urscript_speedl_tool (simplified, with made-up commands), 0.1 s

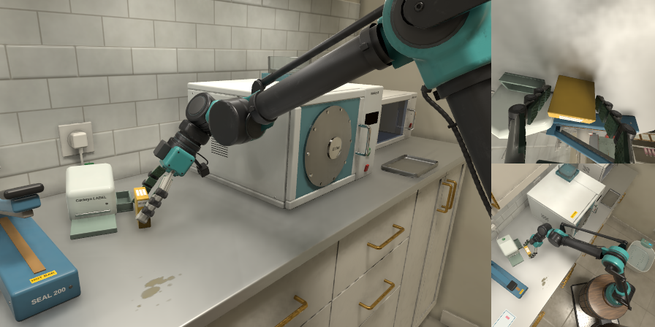R -227 338 724, -57 79 -23, 37 0 -93, 87. Camera 1274, 1 31 95, 100 -2 0

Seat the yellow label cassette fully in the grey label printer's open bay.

speedl(in_tool([0.000, 0.005, -0.029, -0.02, 0.48, 0.02]), a=5)
rq_move(64)
